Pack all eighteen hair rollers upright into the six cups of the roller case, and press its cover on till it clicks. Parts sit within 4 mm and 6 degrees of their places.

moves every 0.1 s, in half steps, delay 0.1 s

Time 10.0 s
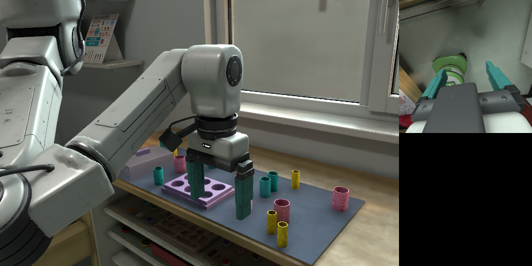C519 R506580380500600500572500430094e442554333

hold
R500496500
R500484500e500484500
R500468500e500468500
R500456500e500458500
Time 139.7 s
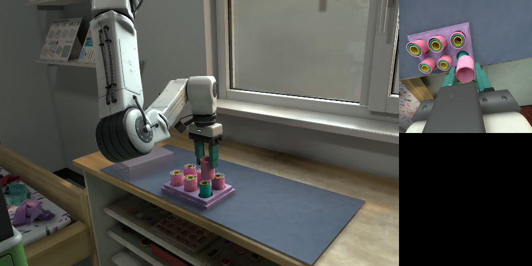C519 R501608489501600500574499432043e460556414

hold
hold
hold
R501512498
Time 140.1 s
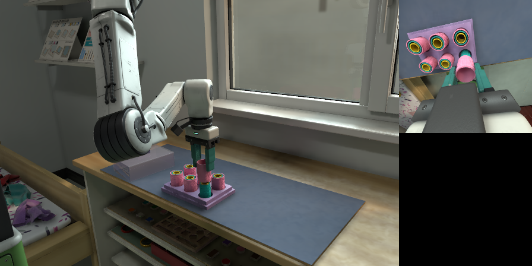C519 R499610489500600500574500432043e460556414

R501524498
R498536499e503496495
R498546499
R500552500
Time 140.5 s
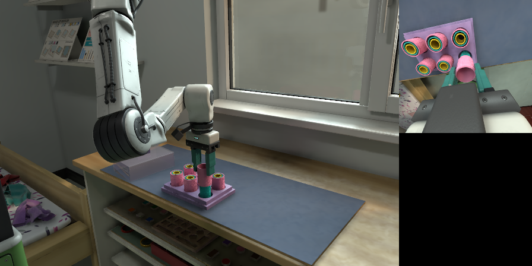C519 R499614489500600500574500432043e460556414

R501550503
R500540500
R500528500
R500516500
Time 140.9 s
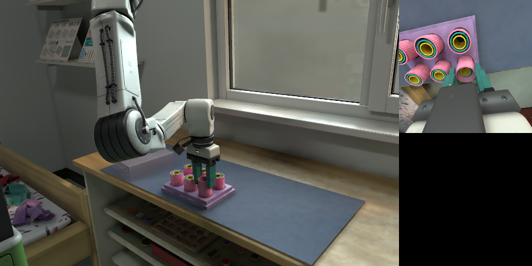C519 R499625489500600500574500432043e459557415

R500508500500498500510
R500502500500498500509
hold
hold
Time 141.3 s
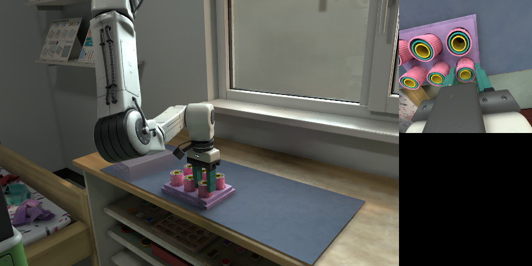C519 R499627489500600500574500433046e459557415

hold
hold
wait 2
R499470502
R495438504e504496493
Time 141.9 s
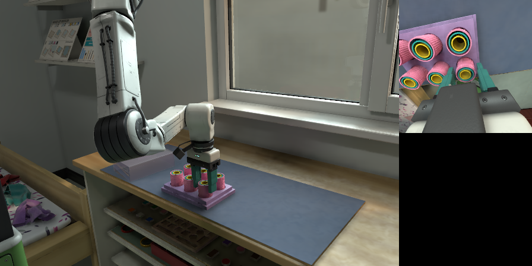C519 R499627489500600500574500433052e459557415

R481426521500502500500e506504506
R464432544500504500482e504516525
R447456564500506500500e502528545
R437482575500506500500e501536558
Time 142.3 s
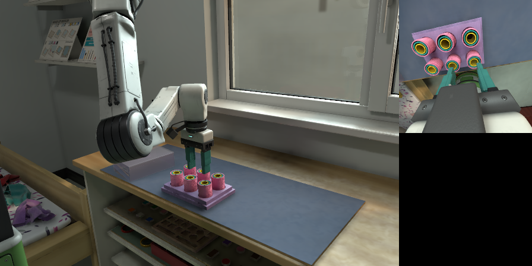C519 R494612496501600500573500431052e460558417

R433496582499506502500e499538566
R432498583e497536570
R430500582500504500500e495532573
R431500581500506500500e493530574
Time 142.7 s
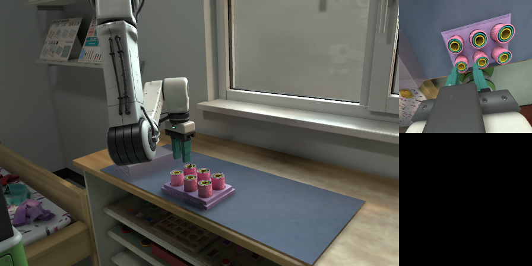C519 R479611513500600500570500429034e460565430

R433500582500506500500
R432500583500504500500
R430500582500504500500
R431498581502506501500
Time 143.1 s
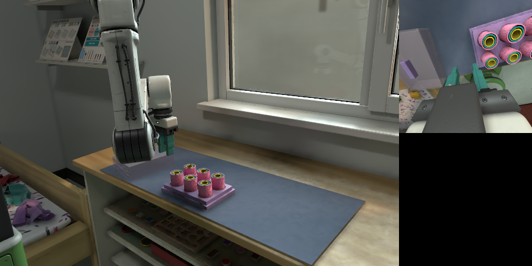C519 R465611531500600499567499426034e457571447

R431498581502506501500
R433500582500504500500
R432500583500504500500
R434502580502504501500
